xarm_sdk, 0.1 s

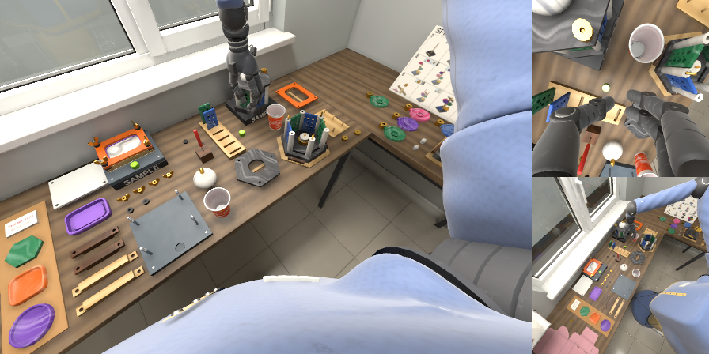R 787 -78 179, -5 -6 -100, -70 -71 8, 18, tips 0 -21 177, 15 19 178, -15 20 178. Base. Camera 127 -18 649, 55 -11 -83, -19 -98 0
arm.set_servo_cartesian([787.3, -77.6, 179.3, 175.3, -0.3, -44.2])
arm.set_gripper_position(100)
arm.move_thumb(0.0, -20.9, 176.8)
arm.move_index(15.2, 19.2, 178.0)
arm.move_middle(-15.2, 19.6, 178.0)
base.move(0.0, 0.0, 0.0)

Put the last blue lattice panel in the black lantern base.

arm.set_servo_cartesian([811.6, -18.3, 169.8, 175.9, -0.4, -52.2])
arm.set_gripper_position(102)
arm.move_thumb(0.0, -21.2, 177.0)
arm.move_index(15.2, 19.3, 177.9)
arm.move_middle(-15.2, 20.0, 178.5)
base.move(0.1, 0.0, 0.0)
